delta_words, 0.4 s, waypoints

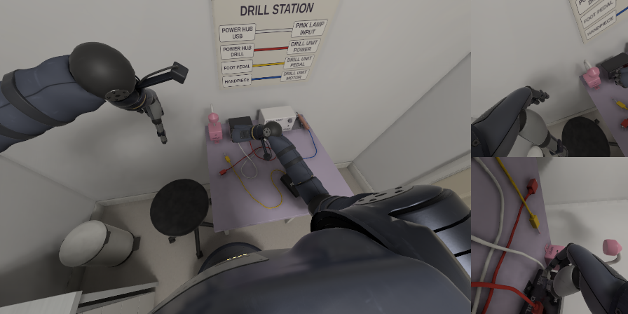R 9 569 525, -14 70 70, -98 -1 -19, 5, tips 15 33 124, 15 61 125, 6 44 64, -10 43 57, -22 42 52. L -210 309 332, 0 100 0, 36 0 -93, 96, tips 15 12 123, 21 -106 124, 4 -106 125, -13 -107 122, -28 -104 102. Camera 614, 0 81 58, 100 0 0

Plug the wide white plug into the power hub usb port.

R left 1 away 7 ccw 1 close 5t500506498i501494498m500500500r500500499l500500499 L right 0
